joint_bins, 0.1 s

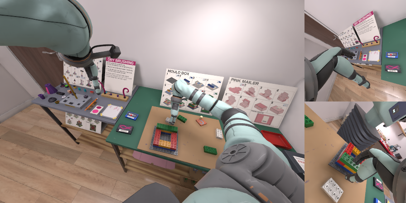R joints 28 66 -19 91 154 -135 -56, 373 -379 103, 0 0 -100, -63 78 0, 43, tips 13 11 104, 17 67 105, 3 67 105. L joints 133 37 -92 95 118 -90 113, 475 -44 397, 0 0 -100, -100 0 0, 81, tips 13 10 103, 18 -89 104, 3 -90 105. Torso joints 265. Base. Camera 120 -47 599, 62 -41 -67, -52 -85 5

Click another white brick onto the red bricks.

134 126 127 115 126 127 126 136 128 128 128 128 128 128 128 128 128 128 128 128 128 128 128 128 255 128 128 128 128 128 128 128 128 128 128 128 128 128
